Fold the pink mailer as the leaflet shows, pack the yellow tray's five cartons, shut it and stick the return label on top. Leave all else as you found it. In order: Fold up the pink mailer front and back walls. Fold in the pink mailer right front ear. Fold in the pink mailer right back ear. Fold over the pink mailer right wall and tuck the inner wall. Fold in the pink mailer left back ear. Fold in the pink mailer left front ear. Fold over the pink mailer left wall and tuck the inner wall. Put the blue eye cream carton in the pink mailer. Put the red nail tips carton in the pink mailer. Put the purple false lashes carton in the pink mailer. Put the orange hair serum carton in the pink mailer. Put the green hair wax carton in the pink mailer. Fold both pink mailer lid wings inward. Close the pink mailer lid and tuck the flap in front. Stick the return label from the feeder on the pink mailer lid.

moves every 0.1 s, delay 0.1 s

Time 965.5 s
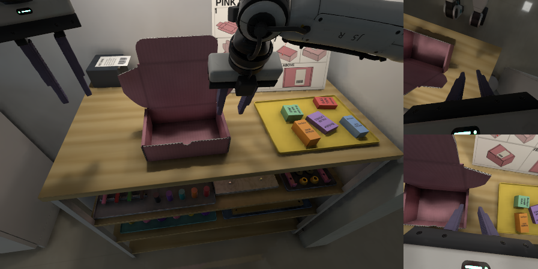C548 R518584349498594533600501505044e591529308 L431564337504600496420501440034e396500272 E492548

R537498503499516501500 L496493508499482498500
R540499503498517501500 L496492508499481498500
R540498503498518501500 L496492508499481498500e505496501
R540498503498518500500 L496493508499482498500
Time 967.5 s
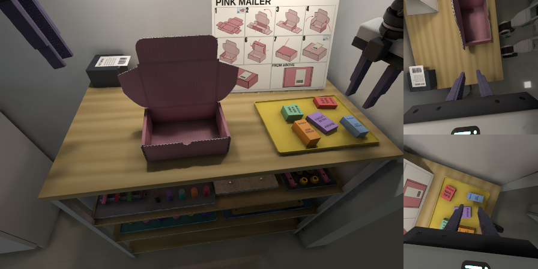C548 R603579354520598506529500404044e621530284 L425551350518598502513500401034e402498276 E492548

R507499501
hold
hold
hold
hold
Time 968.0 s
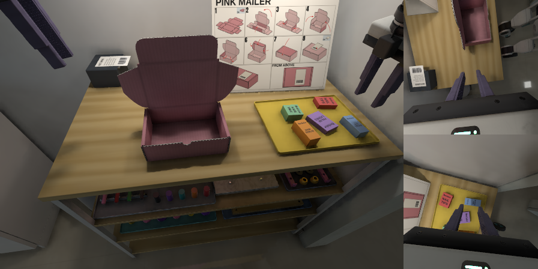C548 R607579354520598505523500403044e621530283 L425551350518598502513500401034e402498276 E492548

R499500500
hold
R499500500
hold
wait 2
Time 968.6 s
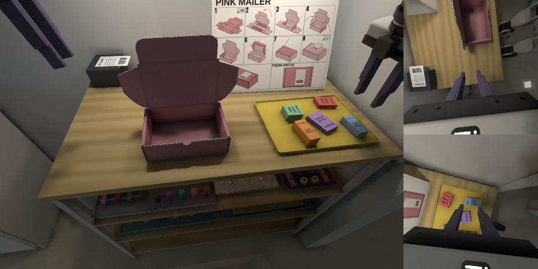C548 R606579354520598505523500403044e621530283 L425552350518598502513500401034e402498276 E492548

R505510498499501500540
R510520497499501500540
R510523497500500500540
R508522497500500500540
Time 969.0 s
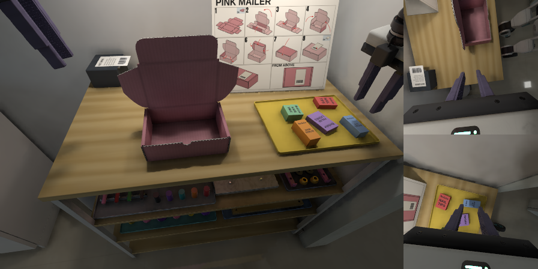C548 R609585353520598504523499403044e622532282 L425552350518598502513500401034e402498276 E492548

R505521498500500500540
R503521499500500500529
R501519500
R500518500
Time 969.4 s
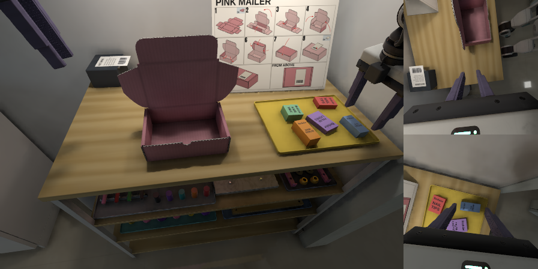C548 R611594353520598504523499403092e624534280 L425551350518598502513500401034e402498276 E492548

R500517500
R500516500
R500513500
R500510500
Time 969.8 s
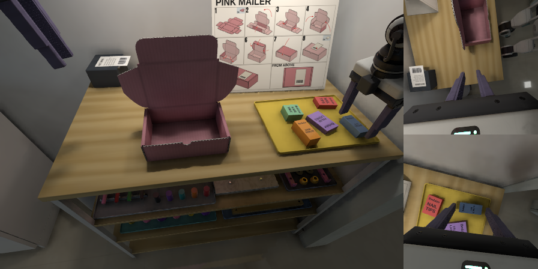C548 R611602353520598504523499403091e624537280 L425551350518598502513500401034e402498276 E492548

R500506500
hold
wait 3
R500500500500500500460
R500500500500500500460
